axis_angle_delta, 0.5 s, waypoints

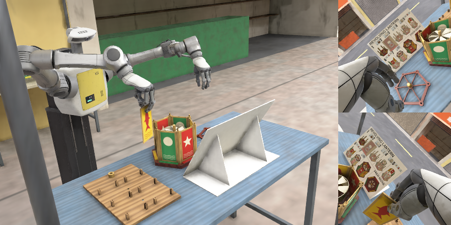R 706 -352 309, 2 -1 -100, 100 6 2, 0, tips 17 40 134, 25 56 136, 7 55 136, -12 44 64. L 725 178 252, 0 0 -100, -82 57 0, 40, tips 14 -23 134, 26 -78 135, 7 -79 135, -11 -43 71. Base. Camera 1340 -1319 728, -45 82 -36, 89 46 -7

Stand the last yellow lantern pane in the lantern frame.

right position: -3.9 11.2 4.3; rotation: 0.02 -0.02 1.00 28.8; gripper: 0.0; thumb: 0.0 1.5 -0.5; index: -0.2 -0.8 -0.3; middle: -0.1 -0.7 -0.4; ring: 0.0 0.0 0.0
left position: 0.0 0.0 0.0; gripper: 4.0; thumb: 0.0 0.1 0.0; index: 0.0 0.0 0.0; ring: 0.0 0.0 0.0
